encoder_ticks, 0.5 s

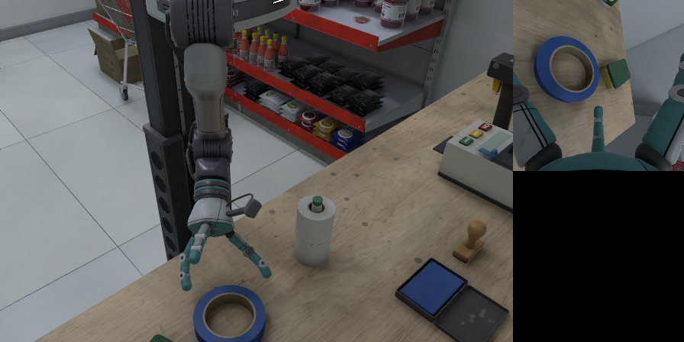R joints 40 100 91 -71 69, 424 -307 73, 67 -56 -49, -47 -83 32, 119, tips 0 -94 106, 81 47 107, -43 25 123. Torso joints 941. Camera 804 -549 627, -59 53 -61, 66 75 0
2505,3181,3079,1240,2831,119,0,-94,106,81,47,107,-43,25,123,941

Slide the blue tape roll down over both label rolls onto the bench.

2502,3269,2879,1333,2829,119,0,-94,106,81,47,107,-43,25,123,941
